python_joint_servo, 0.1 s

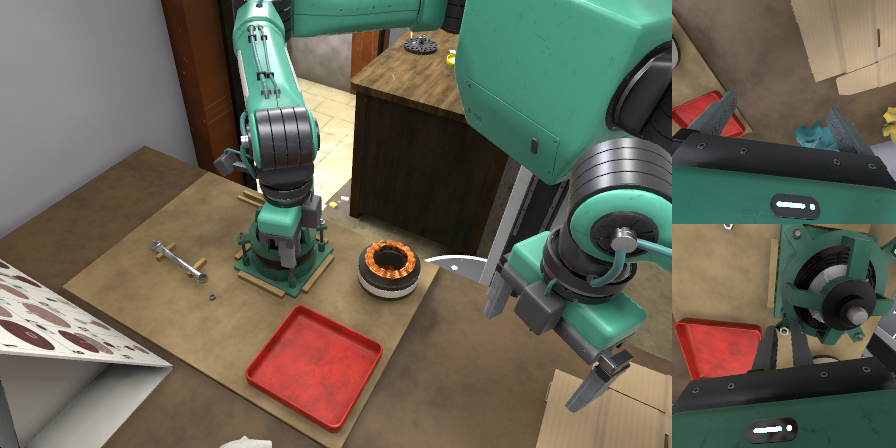R joints 92 11 -93 86 92 -88 -64, 582 47 917, 0 -1 -100, -65 -76 0, 17. L joints 97 75 -82 124 100 -101 50, 441 369 1014, 0 0 -100, 0 100 0, 110. Torso joints 570. Base. Camera 754 502 1446, -35 -63 -69, -89 46 2
right.servo_j([1.600, 0.191, -1.616, 1.510, 1.598, -1.537, -1.120])
right.gripper.move(0.017)
left.servo_j([1.699, 1.314, -1.432, 2.166, 1.747, -1.770, 0.872])
left.gripper.move(0.110)
torso.move(0.570)
base.move(0.000, 0.000, 0.000)

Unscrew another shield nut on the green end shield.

right.servo_j([1.623, 0.190, -1.638, 1.508, 1.624, -1.520, -0.634])
left.servo_j([1.727, 1.313, -1.454, 2.165, 1.755, -1.769, 0.872])
torso.move(0.568)
